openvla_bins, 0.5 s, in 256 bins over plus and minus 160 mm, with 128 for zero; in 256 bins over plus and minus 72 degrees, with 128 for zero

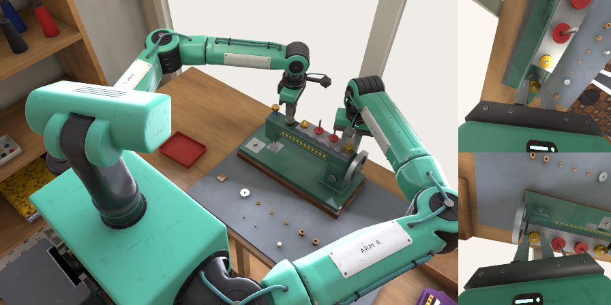R 356 -23 1053, 7 64 77, -95 -20 25, 23. L 199 -127 1145, 6 65 76, -46 70 -56, 23. Base. Camera 1068, -6 -64 -76

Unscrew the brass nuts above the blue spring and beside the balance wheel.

127 128 128 127 121 121 79 128 128 128 128 129 130 79 128 128 128
